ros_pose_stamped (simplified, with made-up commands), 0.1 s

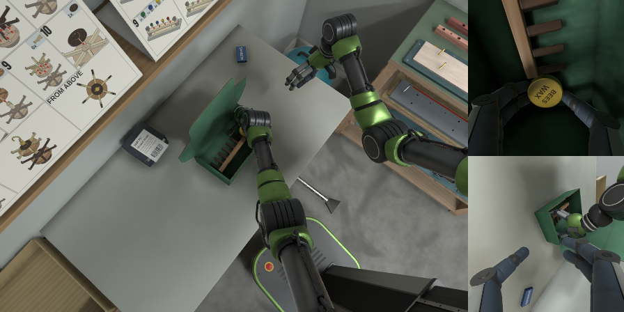R 600 -305 184, 10 70 -71, 10 70 71, 52, tips 0 -35 145, 12 34 147, -12 34 147. L 634 -115 21, -4 -10 -99, 100 -6 -3, 46, tips 0 32 145, 12 -33 146, -12 -31 147. Base. Camera 328 210 1159, 22 -18 -96, -66 -75 -1
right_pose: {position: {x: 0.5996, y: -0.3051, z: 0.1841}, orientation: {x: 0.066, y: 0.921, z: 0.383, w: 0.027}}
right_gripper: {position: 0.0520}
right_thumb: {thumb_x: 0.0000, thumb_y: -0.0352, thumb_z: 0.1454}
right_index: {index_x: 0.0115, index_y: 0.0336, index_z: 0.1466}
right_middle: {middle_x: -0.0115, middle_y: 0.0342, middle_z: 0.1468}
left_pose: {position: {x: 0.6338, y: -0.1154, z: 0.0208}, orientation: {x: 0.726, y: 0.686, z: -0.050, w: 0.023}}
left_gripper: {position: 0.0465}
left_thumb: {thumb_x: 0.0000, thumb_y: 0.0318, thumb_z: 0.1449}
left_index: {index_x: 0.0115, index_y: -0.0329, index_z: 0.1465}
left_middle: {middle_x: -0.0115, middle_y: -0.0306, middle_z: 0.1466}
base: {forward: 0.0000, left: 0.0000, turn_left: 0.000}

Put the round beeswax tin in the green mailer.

right_pose: {position: {x: 0.5997, y: -0.3051, z: 0.1842}, orientation: {x: 0.066, y: 0.921, z: 0.383, w: 0.027}}
right_thumb: {thumb_x: 0.0000, thumb_y: -0.0349, thumb_z: 0.1454}
right_index: {index_x: 0.0115, index_y: 0.0336, index_z: 0.1465}
right_middle: {middle_x: -0.0115, middle_y: 0.0339, middle_z: 0.1467}
left_pose: {position: {x: 0.6339, y: -0.1155, z: 0.0208}, orientation: {x: 0.726, y: 0.686, z: -0.050, w: 0.023}}
left_gripper: {position: 0.0504}
left_thumb: {thumb_x: 0.0000, thumb_y: 0.0343, thumb_z: 0.1449}
left_index: {index_x: 0.0115, index_y: -0.0355, index_z: 0.1465}
left_middle: {middle_x: -0.0115, middle_y: -0.0331, middle_z: 0.1466}
base: {forward: 0.0000, left: -0.0001, turn_left: 0.000}
